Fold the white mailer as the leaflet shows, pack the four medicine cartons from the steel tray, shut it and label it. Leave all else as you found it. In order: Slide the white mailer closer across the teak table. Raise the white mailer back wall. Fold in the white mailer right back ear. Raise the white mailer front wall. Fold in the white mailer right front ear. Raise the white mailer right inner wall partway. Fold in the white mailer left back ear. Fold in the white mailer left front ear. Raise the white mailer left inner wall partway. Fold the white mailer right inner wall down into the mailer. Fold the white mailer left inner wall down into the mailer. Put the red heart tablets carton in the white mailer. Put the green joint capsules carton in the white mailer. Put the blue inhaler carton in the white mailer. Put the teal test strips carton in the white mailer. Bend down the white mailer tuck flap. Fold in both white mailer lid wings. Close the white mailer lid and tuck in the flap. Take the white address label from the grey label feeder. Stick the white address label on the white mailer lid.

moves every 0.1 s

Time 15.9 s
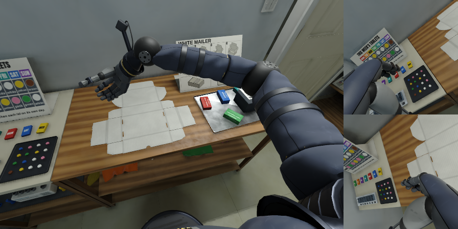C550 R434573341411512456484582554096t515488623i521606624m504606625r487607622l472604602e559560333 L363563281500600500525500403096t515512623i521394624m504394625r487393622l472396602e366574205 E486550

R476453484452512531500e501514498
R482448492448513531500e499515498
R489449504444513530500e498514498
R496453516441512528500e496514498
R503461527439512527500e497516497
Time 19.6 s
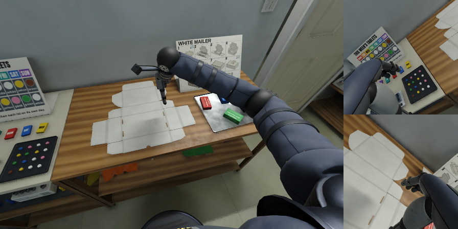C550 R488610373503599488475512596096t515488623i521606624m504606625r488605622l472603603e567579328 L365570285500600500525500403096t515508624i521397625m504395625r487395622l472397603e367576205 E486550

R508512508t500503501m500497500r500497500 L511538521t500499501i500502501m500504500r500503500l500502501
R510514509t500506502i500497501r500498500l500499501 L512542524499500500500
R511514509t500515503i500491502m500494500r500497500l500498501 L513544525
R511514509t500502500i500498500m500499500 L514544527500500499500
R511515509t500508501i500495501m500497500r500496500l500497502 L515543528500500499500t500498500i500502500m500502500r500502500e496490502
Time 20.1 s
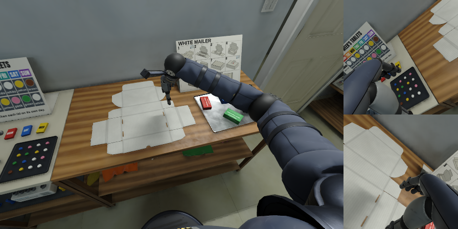C550 R494618378503599488475512596085t515499626i521598626m504601625r488601622l472600604e570582326 L372594299501600497525497403095t515508624i521398626m504398625r488398622l472399604e369580204 E486550

R511515510t500495498i500501499m500497500l500502499 L515542530499500500500t500495501i500499500m500501500l500501501e492482508
R511516510t500502500i500498500m500497500r500496500l500497502 L515542530t500488502i500503501m500503500r500503500l500503501e495496518
R512517510t500512501i500493501m500494500 L515540531500499500500t500497500i500501500m500501500l500502501e502519527
R512517510t500501499i500497499m500495500r500496500 L516539534500499499500t500491501i500506501m500503500r500504500l500503501e509535534
R513517511i500498499l500498501 L518537536500500499500t500503499i500499499m500503500
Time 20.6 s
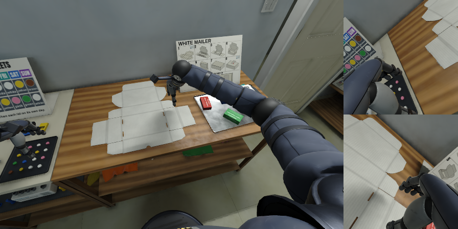C550 R500627384503599488475512596073t515505626i521593626m504594625r488595622l472597606e574584324 L380617316502600495525494403080t515498626i521406627m504402625r488402622l472402605e368583216 E486550

R513519512t500495498i500500499m500496500r500495500l501497501 L519535536499500500500t500501499i500501498m500505500r500504500l500503502
R513518512t500501500i500499500m500498500l501496502 L520530538t500499500i500493498m500501500r500502500l500501501
R513517511t500512501i500493501m500495500r500494500l500494502 L520526541499500500500t500487500i500501500m500503500l500502501
R512516509t500505500i500495500m500496500l500497501 L521523542499500500500t500498500i500501499m500504500r500503500l501502501
R511515509m500496500l500497501 L522522544499500500500t500500499i500507499m500505500r500505500l501503501
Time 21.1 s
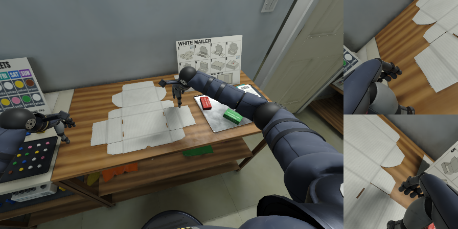C550 R507637390503599488475512596065t515508625i521588626m504589625r488588622l472591608e575587322 L391632337502600492525491403072t515494625i521405626m504407625r488406621l472405607e379600239 E486550

R509513508t500506500i500497500m500497500 L523520545499500500500t500502499i500501499m500501500r500503500
R508512507t500501500i500498500m500497500r500498500l500497501 L523519545499500500500t500490500i500500501m500502500r500502500l500503501
R508511507t500504500i500497500m500498500 L522517545499500500500t500498500i500503500m500503500r500503500l500505502
R508510507t500511499i500493500m500496500 L521516543499500500500t500498500i500507500m500505500r500505500
R506508505t500498500i500500499m500499500 L519512537i500508499m500505500r500505500l500504501
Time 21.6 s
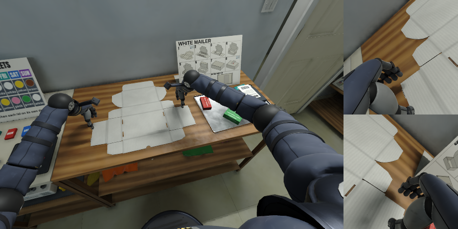C550 R511643394503599488475512596056t515513625i521584626m504585625r488586622l472588609e575589321 L402642359503599488524488404065t515491625i521410626m504411625r488411621l473410609e394604263 E486550

R505507504t500495500i500502500 L515509529500499500500t500491499i500499500m500503500r500502500l500501500
R503503502 L507504516t501478497i500505500m500506499r500501500l500501500
Rm500501500 L502501505t500502500i500502500m500501500
hold
hold
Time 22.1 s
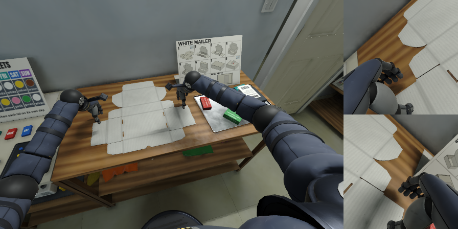C550 R513644395503599488475512596062t515509625i521586626m504585625r488586622l472588609e575589321 L406644367503599488525488404058t515489624i521415626m504415625r488414621l473412609e400602271 E486550

hold
hold
R500500500 Le507506500
Le516513501
Le521515502
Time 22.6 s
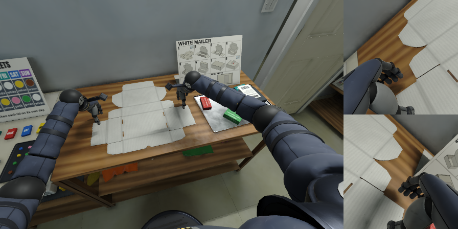C550 R513644395503599488475512596062t515509625i521586626m504585625r488586622l472588609e575589321 L406644367503599488525488404061t515491624i521415626m504415625r488414621l473413609e403605271 E486550

Le522514502
L500499500e523512503
Le524511504
Le521508504
hold
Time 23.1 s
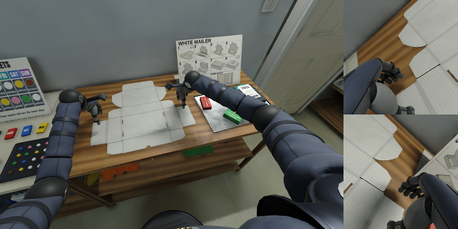C550 R512644395503599488475512596062t515509625i521586626m504585625r488586622l472588609e575589321 L406644367503599488525488404061t515491624i521415626m504415625r488414621l473413609e415611272 E486550

L500500500
hold
hold
hold
R500515499 L501515499e494500496
R500529499 L500529499e493502493
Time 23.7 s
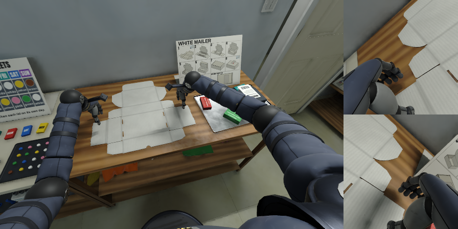C550 R512647395503599488475512596062t515508625i521586626m504585625r488586622l472588609e575590321 L406647367503599488525488404061t515491624i521415626m504415625r488414621l473413609e415612272 E486550

R499527498 L499526498
R500515497 L501515497
R503506492 L503506492
R505503485e513501495 L504502485
R505502479i500498500e517501494 L504502480
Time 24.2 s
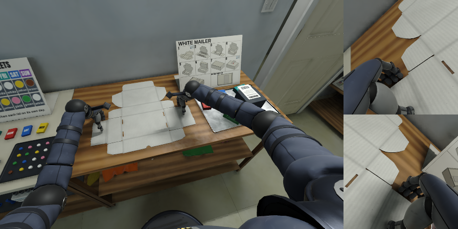C550 R513654392503599489475511596063t515508625i521587626m504585625r488586622l472588609e576593318 L407654364503599489525489404062t515491624i521414626m504415625r488414621l473413609e414615267 E486550

R505502476i500497500 L504502476i501501500
R506502470 L506502470
R508502464i500497500 L507502464
R509502459i500497500 L508502459i500502500
R509502456i500497500 L510502456
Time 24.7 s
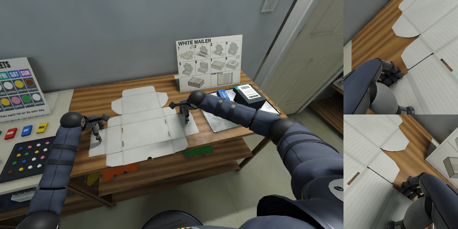C550 R517654375503599490475511596062t515508625i521586625m504586625r488586622l472588609e589595311 L411654347503599490525489404063t515492624i522414625m504415625r488414621l473413609e412622251 E486550

R509502457 L509502457i500503500
R508502460e521497486 L508502461
R507502467 L506502467
R506502474m499499500 L505502474
R504502480 L504501481i499502500
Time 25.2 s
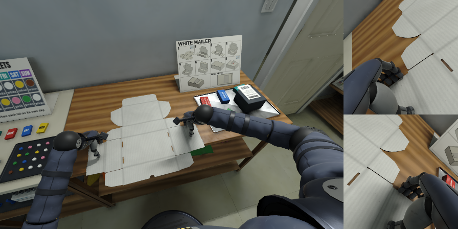C550 R521654356503599490475511596062t515508625i521585625m504586625r488586622l472588609e599595304 L415654329503599490525489404062t515492624i522415625m504415625r488414621l473413609e411627234 E486550

R503500486 L503500486
R500487497 L500490495m499500500
R498474507498501500500m501500500 L499480503
R498473511496502503500i500501500 L504482504500501500500i500499500
R499479510493503505500t500497500i500504500m501503500r500502500l500502500 L511491500i501500500r500502500l500502500
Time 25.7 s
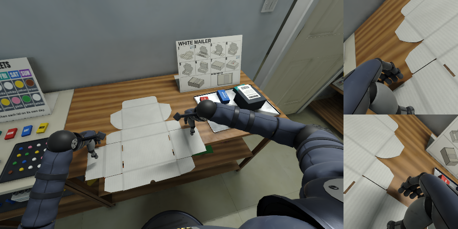C550 R521646355501599486476514596061t515508625i521584625m504585625r488586622l472588609e601592305 L416648326503599489525488404061t515492624i521416625m503415625r488414621l473413609e411626234 E486550

R501483510491504507500m500503500 L519494498501502500500t500495500i500503500m501501500
R501485509489505509500 L526495497501503500500t500498500i500501500m501502500
R501487508488506510500 L531497496501503500500t500494500i500503500
R501490507487506510500t500498500i500503500m500502500r500503500l500502499 L532498496502503500500t500499500i500501500m500503500r500502500l500501500
R502492507486507511500 L531498497502503500500t500496500i500503500m500501500
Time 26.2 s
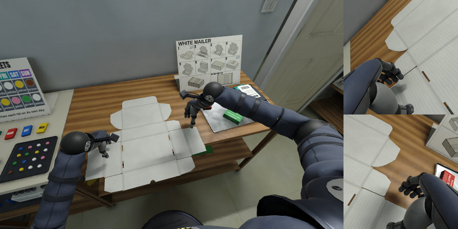C550 R520639359485594469481529594067t515506625i521587625m504588625r488588622l472590609e601589307 L428646325502600491521490403055t515488625i521418625m504416625r488416621l473415609e416628234 E486550

R502493506486507511500m500502500r500502500 L530498497502503500500t500501500i500499500m500501500
R502495506487506511500l501500500 L529499497502503500500i500499500
R501496506487506511500t500497500i500502500m500503500r500502500l501501500 L527500497501503500500t500501500i500501500r500502500l500502500
R501496505486507511500 L525500498501503500500t500495500i500504500m500501500
R502497505486507511500l500502499 L525501498502503500500t500499500i500501500m500502500
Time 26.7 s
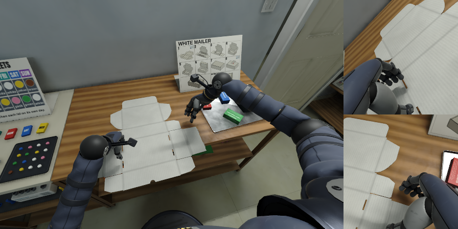C550 R520634362459575447485551585074t515502625i521591625m504592625r488592622l473593608e600590307 L445646323501600494515494401053t515487625i521420625m504418625r488419621l473417610e423631234 E486550

R502498506487507511500 L528502498502503500500t500495500i500502500
R501498506487507510500t500497500i500503500m500502500r500503500l499503499 L532503498502503500500t500499500m500504500r500503500l500502500e506501505
R501497506487506510500e495502503 L535504498502503500500t500496500i500503500m500501500e496498509
R501497507487506511500m500502500 L534506498502504500500t500501500i500501500m500502500e497498510
R500498508487507511500l500502499 L532507499502504500500e498497510
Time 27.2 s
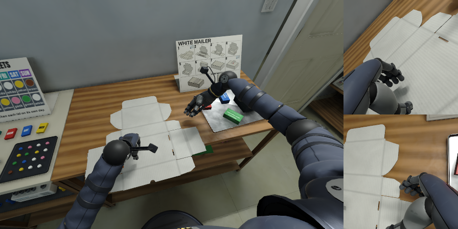C550 R520632365439549438482568571080t515499625i521594625m504594625r488595622l472595607e597591308 L463648322500600498508498400045t516482625i521423625m504421625r488422622l473419609e425631237 E486550

R500499508486507510500t500498500i500502500m500503500r500502500l500503499 L529506499502503500500i500499500e500498509
R501499508486506510500 L522506499501502500500e503499506
R500500507487506511500r500502500 L515506499e501499505
R499500507487507511500 L508505499500501500500e498499503
R500500507487507511500t500497500i500503500m500503500r500503500l500502499 L503506499
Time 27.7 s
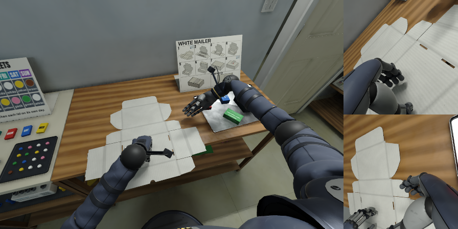C550 R520630369424518438475580554085t515497625i521596625m504597625r488597622l472598606e591595310 L474651322500600499505499400047t515484625i521422625m504422625r488422622l473419609e425630240 E486550

R500500507486507510500 L501506500
R500500507486507510500 L500506500
R499500506487506510500 L500507500
R499501505488505510500 L500507499
R499500505490505508500 L500506499
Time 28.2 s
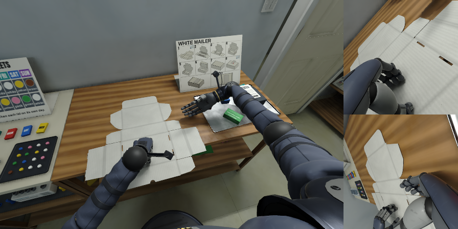C550 R519629373416488447464586537090t515494625i521599625m504599625r488600622l472600605e584598312 L474654322500600500505500400047t515484625i521422625m504422625r488422622l473419609e425630239 E486550

R499500504493504506500 L500505499
R500501502496502503500 L500505500500500500500
R500501501
hold
R500500501500500500500 L499505499t500499500
R500501501
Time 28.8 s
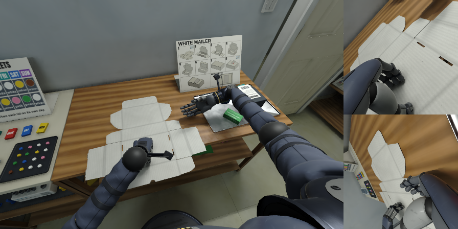C550 R519629374415479451460586532090t515494625i521599625m504599625r488600622l472600605e581599313 L474654323500600500505500400047t515485624i521423625m504422625r488422622l473419609e425630239 E486550

R499503501 L500505499503500501500i501499500
R499505501 L500505499507500502500
R499506501 L501505498510500503500
R498507501 L501505498512499504500
R497507501 L500505498513500504500
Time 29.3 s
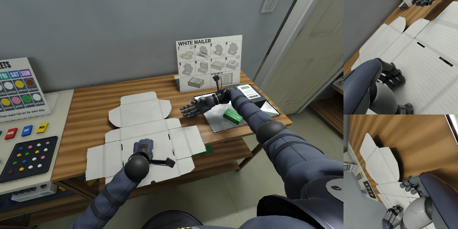C550 R519631375415479451460586532090t515494625i521599625m504599625r488600622l472600605e579599313 L474654323497599512505512401048t514486624i521423625m504423625r488422622l473420609e424631234 E486550

R497507501 L500505499513500503500t501497500
R497506501 L500505499512500503500i500498501
R495505500 L500505498512500504500m499499501
R489504499500498499500 L500505499509500503500t502496500
R480502496500495498500 Lt502496500
